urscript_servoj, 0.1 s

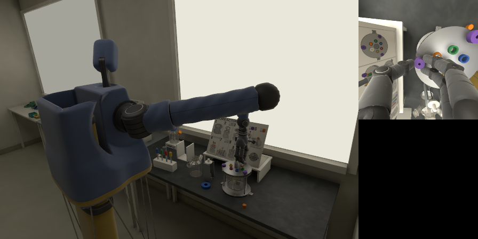R joints 106 49 -123 104 -67 5 -45, 744 -363 183, 0 0 -100, -99 -15 0, 16, tips 0 -20 176, 15 20 178, -15 17 177. Torso joints 812. Base. Camera -449 -1109 954, 63 71 -33, 73 -68 -6
servoj([1.8494, 0.8495, -2.1493, 1.8154, -1.1741, 0.0830, -0.7902])
rq_move(229)
set_thumb([0.000, -0.020, 0.176])
set_index([0.015, 0.020, 0.178])
set_middle([-0.015, 0.017, 0.177])
set_torso([0.812])
set_base([0.000, 0.000, 0.0000])

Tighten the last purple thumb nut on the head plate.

servoj([1.8226, 0.8633, -2.1099, 1.8120, -1.1984, 0.0718, -0.3672])
rq_move(254)
set_thumb([0.000, -0.011, 0.173])
set_index([0.015, 0.014, 0.176])
set_middle([-0.015, 0.012, 0.175])
set_torso([0.814])
